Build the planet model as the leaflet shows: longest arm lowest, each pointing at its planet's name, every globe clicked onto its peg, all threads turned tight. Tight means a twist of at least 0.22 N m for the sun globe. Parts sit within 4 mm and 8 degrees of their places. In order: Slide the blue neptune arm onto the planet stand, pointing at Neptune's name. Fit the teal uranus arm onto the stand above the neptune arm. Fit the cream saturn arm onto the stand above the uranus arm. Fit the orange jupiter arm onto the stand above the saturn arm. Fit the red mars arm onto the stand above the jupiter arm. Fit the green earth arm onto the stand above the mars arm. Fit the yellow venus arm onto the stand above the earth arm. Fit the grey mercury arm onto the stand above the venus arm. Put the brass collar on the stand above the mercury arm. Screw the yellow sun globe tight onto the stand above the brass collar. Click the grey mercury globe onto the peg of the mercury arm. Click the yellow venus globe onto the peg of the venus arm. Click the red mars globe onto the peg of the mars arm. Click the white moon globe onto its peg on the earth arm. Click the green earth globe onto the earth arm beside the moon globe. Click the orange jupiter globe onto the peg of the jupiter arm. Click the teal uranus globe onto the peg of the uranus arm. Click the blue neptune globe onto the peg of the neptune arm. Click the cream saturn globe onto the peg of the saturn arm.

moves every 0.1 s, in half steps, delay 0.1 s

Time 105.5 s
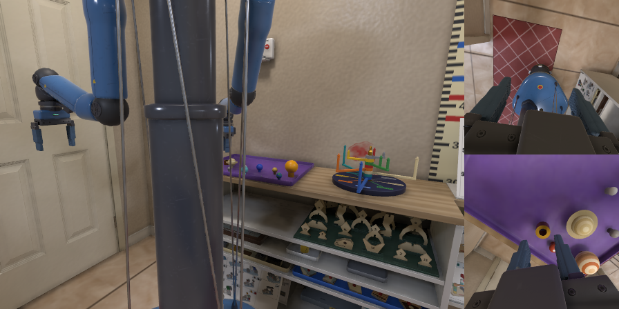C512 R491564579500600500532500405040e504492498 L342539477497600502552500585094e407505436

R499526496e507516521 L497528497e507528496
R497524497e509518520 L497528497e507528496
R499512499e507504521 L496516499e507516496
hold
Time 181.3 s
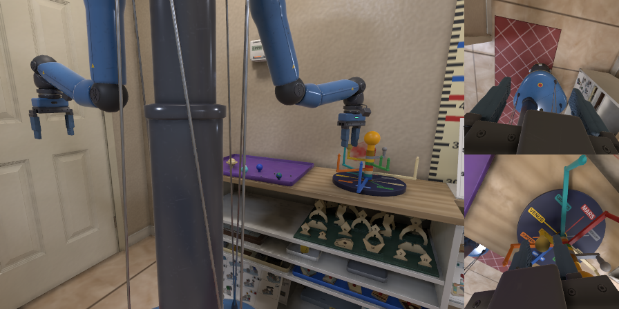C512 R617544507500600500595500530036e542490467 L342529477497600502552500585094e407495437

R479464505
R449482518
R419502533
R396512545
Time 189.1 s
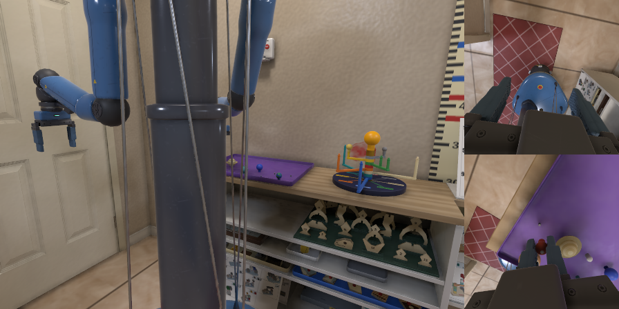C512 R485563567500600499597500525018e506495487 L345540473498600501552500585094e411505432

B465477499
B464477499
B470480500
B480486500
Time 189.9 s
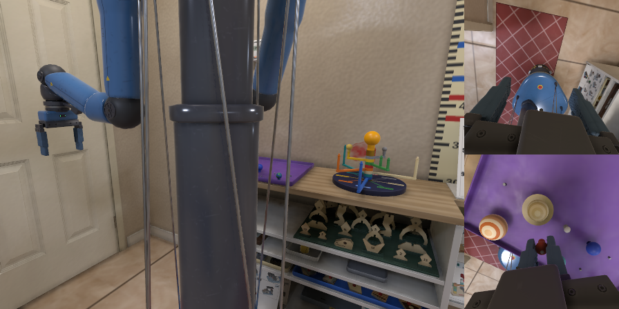C512 R500562551500600500597500525018e520495472 L360539457497600502553500585094e425505417

hold
hold
R520496491 L500500494 B500500500
R538494489
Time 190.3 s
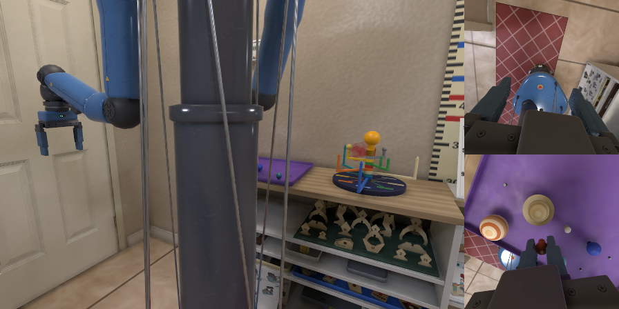C512 R502561550499600500597501525018e521496471 L361538457497600502553500585094e425505417

R569492483
R601490475
R620486471
R628484468
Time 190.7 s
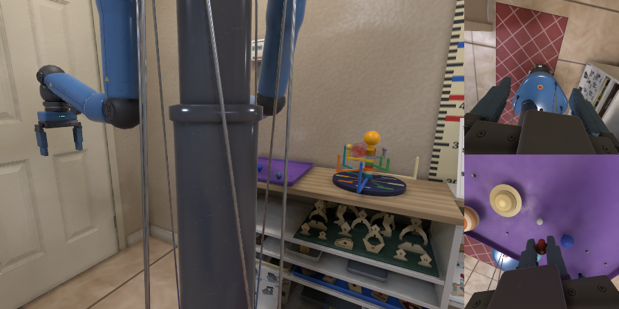C512 R519559547499600500597501525018e526499466 L360539457497600502553500585094e425505417

R629482466
R627484469500498497500
R625484471
R628484471
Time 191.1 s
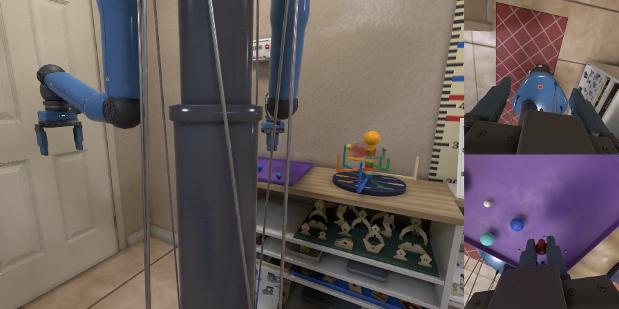C512 R548556540499600500597501525018e534502458 L360539457497600502553500585094e425505417

R630484469
R630484469
R630482469500498500500
R630482469
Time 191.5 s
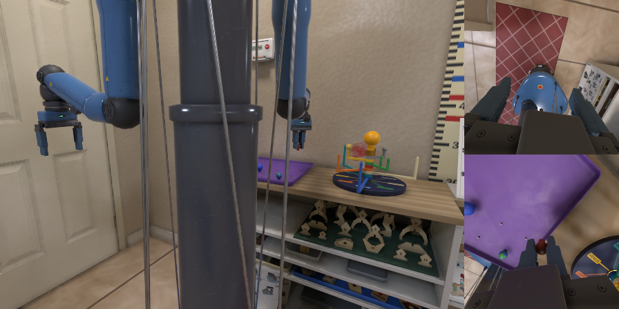C512 R576552534499600500597501526018e541501457 L360539457497600502553500585094e425505417

R631482471
R630484469500500497500
R630482469
R630482469
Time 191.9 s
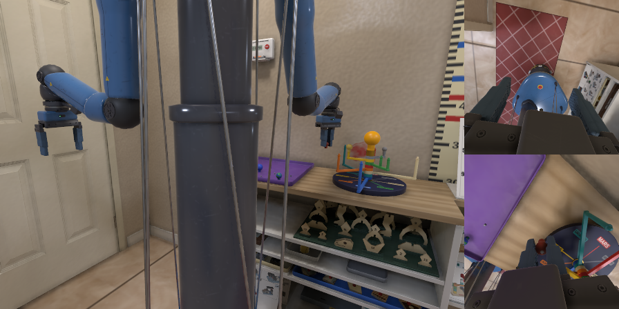C512 R605548527499600500596501526018e552499461 L360539457497600502553500585094e425505417

R630480469
R628480471501498499500
R622480471
R610482472
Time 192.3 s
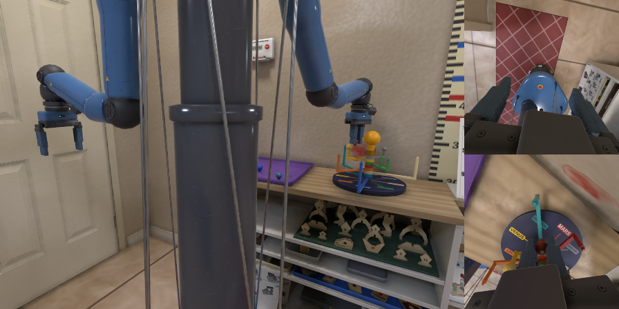C512 R637544520499600501596501527018e573489466 L360539457497600502553500585094e425505417

R577486477
R544490486
R520492494500500497500
R510492496
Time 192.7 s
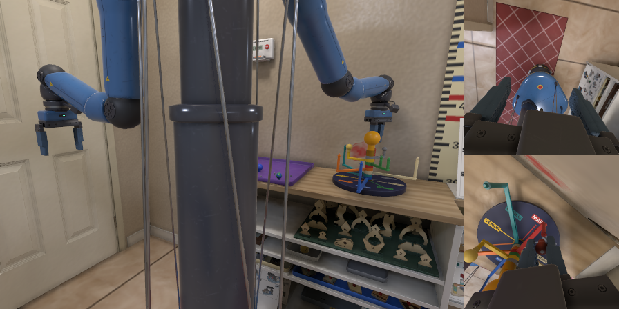C512 R650543518499600501596501527018e581483467 L360539457497600502553500585094e425505417

hold
hold
hold
hold
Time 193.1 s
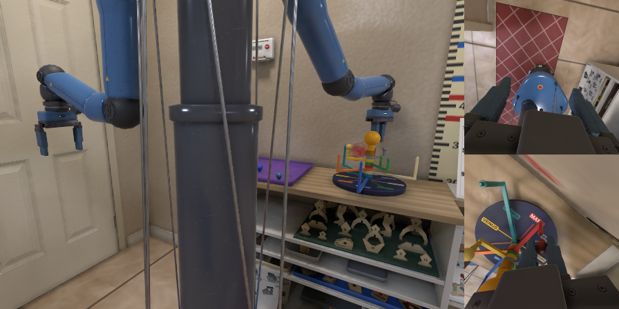C512 R651542517499600500596500527018e582482468 L360539457497600502553500585094e425505417

hold
R497492500
hold
hold
hold
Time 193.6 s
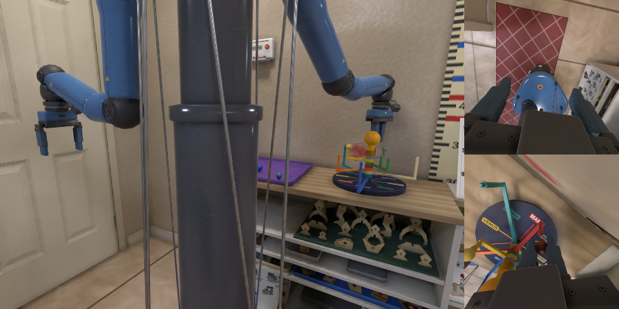C512 R650542518499600500596501527018e582482468 L360539457497600502553500585094e425505417

R496504499
R494512500
R494508500501500496500
hold
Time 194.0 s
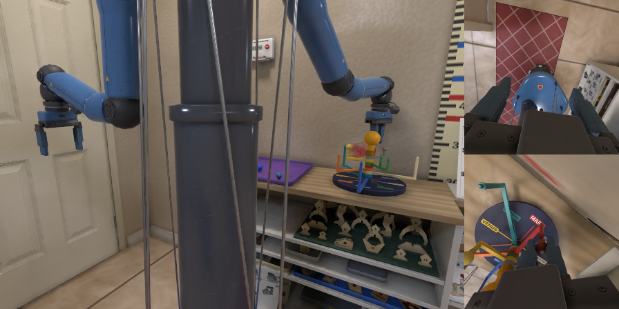C512 R650544518500600500596500527018e582482468 L360539457497600502553500585094e425505417

R497494497501500499500
hold
hold
R500494497
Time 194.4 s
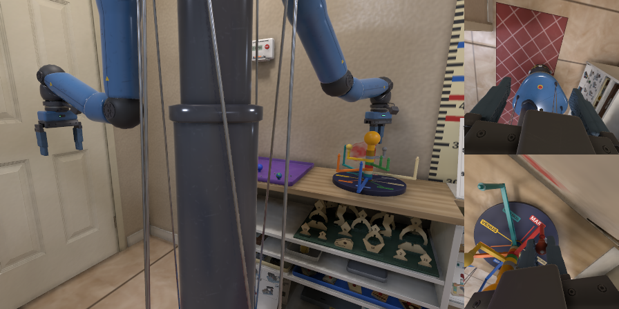C512 R650545518500600500596500527018e581483468 L360539457497600502553500585094e425505417

R500496497
R500498497
R500500497
R499502499
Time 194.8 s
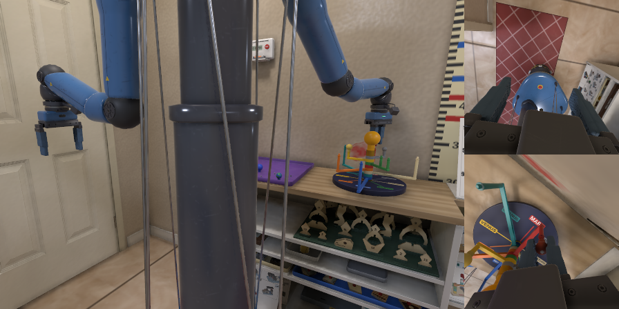C512 R650546518500600500596500527018e581482468 L360539457497600502553500585094e425505417

R500502500
R500502500
R501500499
R501498499503500497500
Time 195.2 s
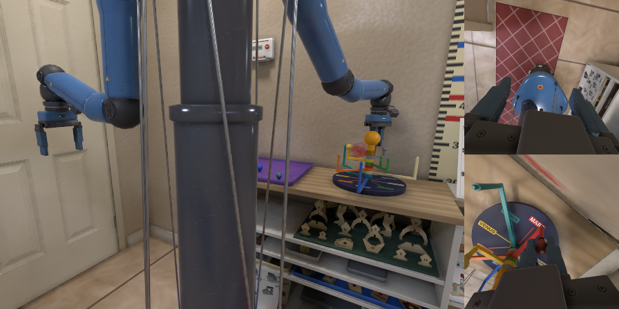C512 R650548518500600500596500527018e582482468 L360539457497600502553500585094e425505417

R501494499
R501492499
hold
hold
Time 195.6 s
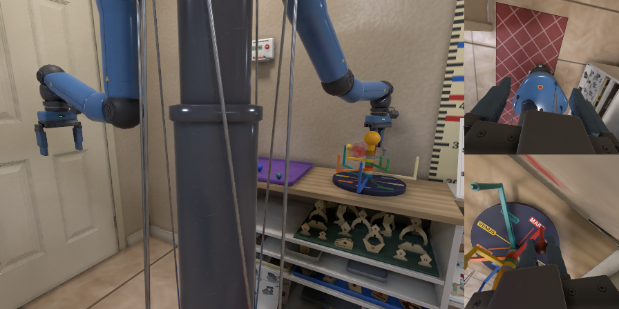C512 R650548518500600500596500527018e582482468 L360539457497600502553500585094e425505417

R503496500
R503500500
R504504501
R504506501
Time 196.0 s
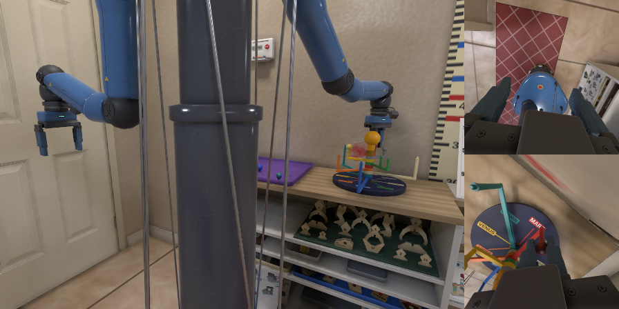C512 R650549518499600500596501527018e582481469 L360539457497600502553500585094e425505417

hold
R504500501
R503490500
R503480500
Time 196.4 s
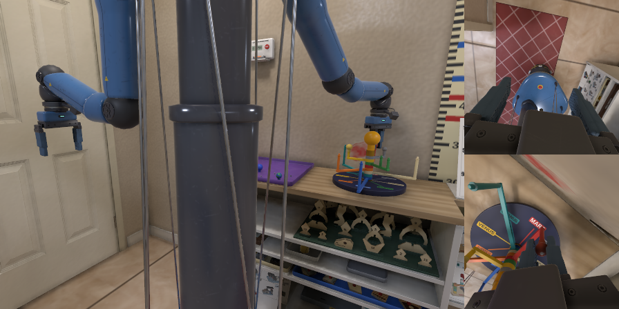C512 R650550518499600500596501527018e582481469 L360539457497600502553500585094e425505417

R503478500
hold
hold
hold
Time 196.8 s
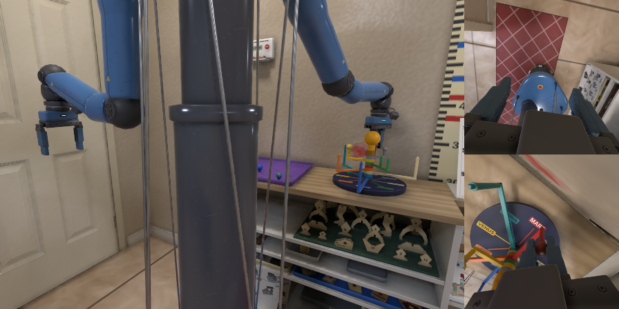C512 R650549518499600500596501527018e581482468 L360538457497600502553500585094e425506417

hold
R500480500503500497514
hold
hold
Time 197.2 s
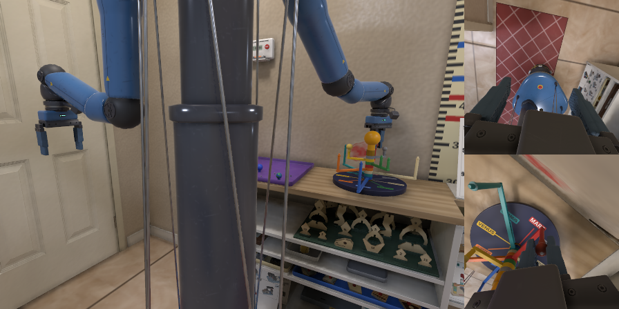C512 R651549518500600500596500527022e581482468 L360538457497600502553500585094e425505417

hold
hold
R500492500
R501484501
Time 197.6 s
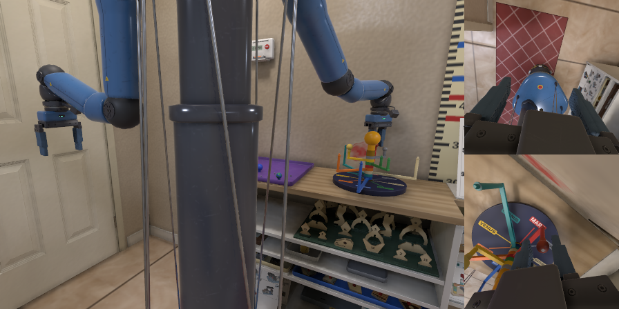C512 R650548518500600500596500527032e582482468 L360539457497600502552500585094e425505417

R500468500501500499500
R494458497
R487456499501502499500
R469468503501506499500
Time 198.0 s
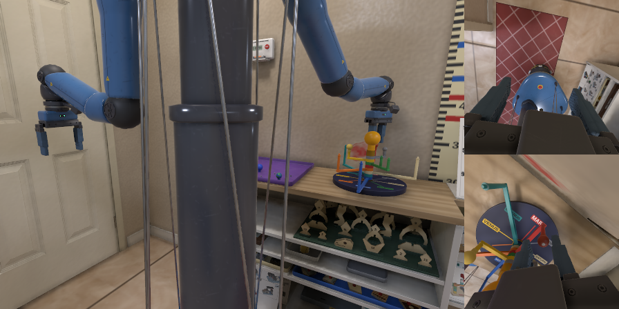C512 R649541518499600500596500527032e580483468 L360539457497600502553500585094e425505417

R441488513501510499500
R410510519500514500500
R389520523499518501500
R377524526499522501500
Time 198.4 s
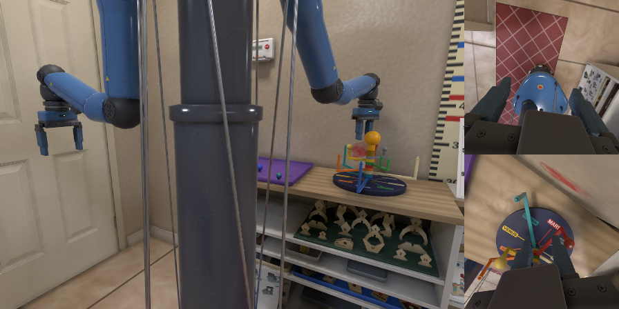C512 R631542523500600500599500516032e569491466 L360539457497600502553500585094e425505417

R375526527500522500500
R373528525500522500500
R376528525501522501500
R376528525501522501500
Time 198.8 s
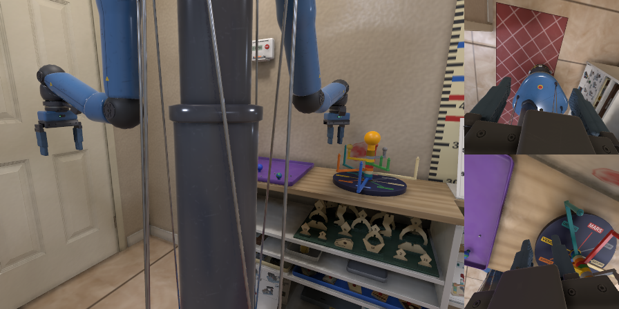C512 R604548529501600500600499499032e553498462 L360539457497600502553500585094e425505417

R375528527500520500500
R375528527500520500500
R376528525501522501500
R377528526501522501500
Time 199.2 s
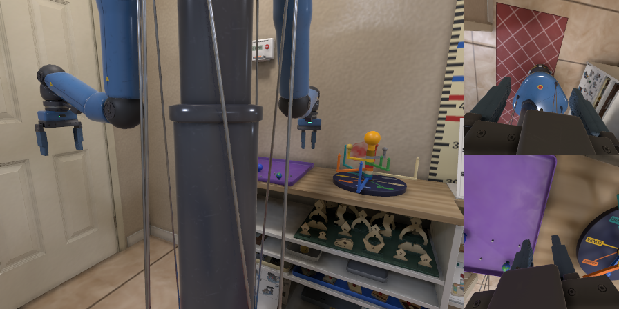C512 R577554536501600500598499482032e543501458 L360539457497600502553500585094e425505417

R376528528501522501500
R375526527500522503500
R375528527500520503500
R376528528501520501500
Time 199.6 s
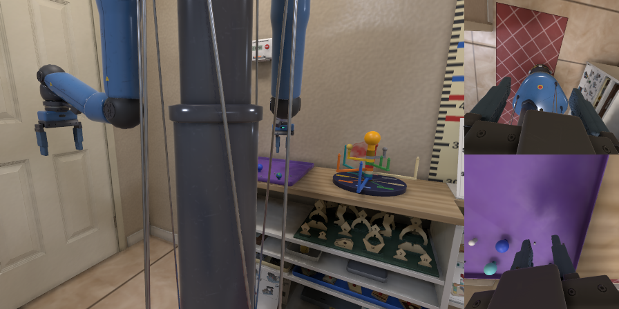C512 R553559541500600500595500468032e537501459 L360539457497600502553500585094e425505417

R376526528500522500500
R377524526500522500500
R385524525501520501500
R408520520501516501500
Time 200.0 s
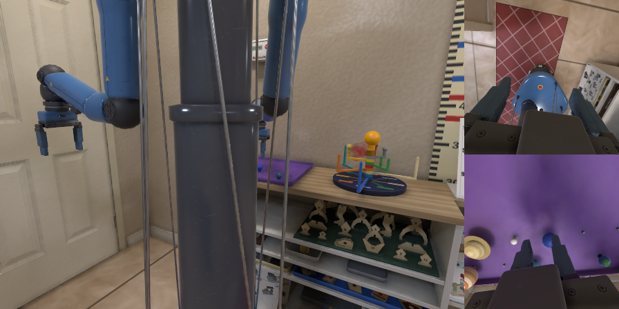C512 R523566548501600500587499452032e528499466 L360539457497600502553500585094e425505417

R441512513501510501500
R469504506
R484502502501502501500
R490502499
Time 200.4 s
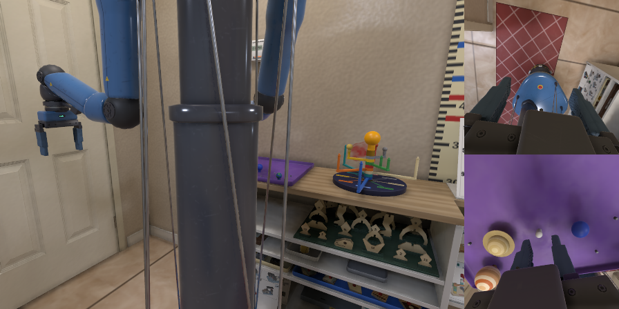C512 R515568550500600500585500447032e526497469 L360539457497600502553500585094e425505417

hold
hold
hold
R497516500500502500500
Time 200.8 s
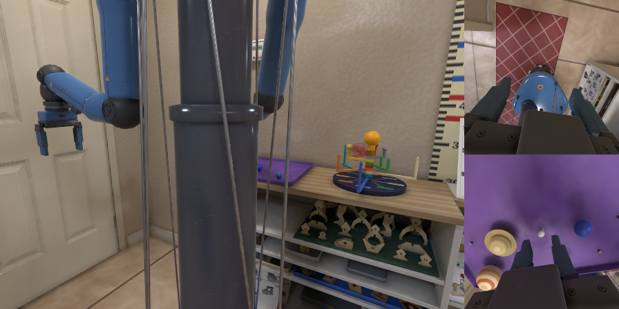C512 R514568551500600501585500447032e525497469 L360539457497600502553500585094e425505417

R497532500499502501500
R499542499
R497544497
R497532497
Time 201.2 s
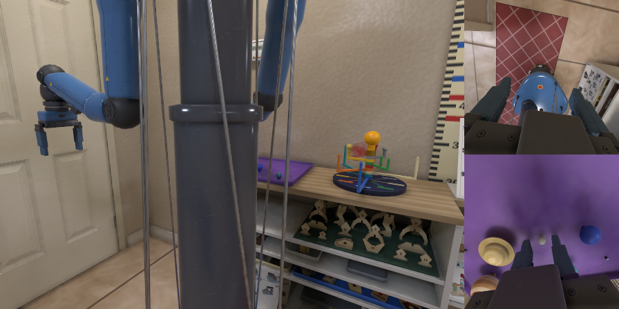C512 R514575551499600500584500446032e525496472 L360539457497600502553500585094e425505417

R497516497 L497504497
hold
hold
hold
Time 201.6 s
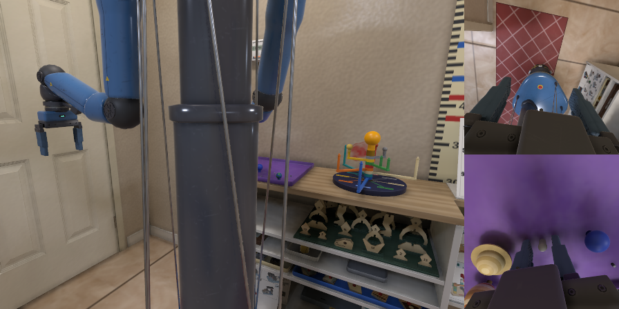C512 R514579551499600500584501446032e525495473 L360539457497600502553500585094e425505417

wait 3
R499500496
hold
R499500496
hold
hold
R499500496499500499468
hold
hold
